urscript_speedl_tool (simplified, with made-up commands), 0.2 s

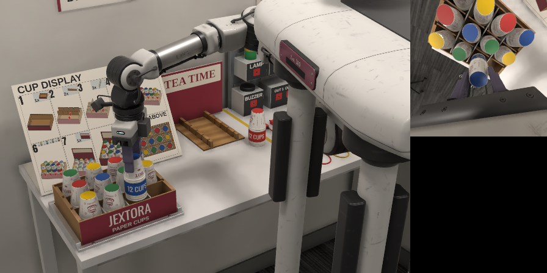R -179 702 1207, 0 100 1, 23 -1 97, 42. Base. Camera 869, -1 47 88, 100 1 0

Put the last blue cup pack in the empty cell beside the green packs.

speedl(in_tool([0.001, -0.001, 0.112, 0.00, 0.00, 0.00]), a=5)
rq_move(165)
set_base([0.000, 0.000, 0.00])
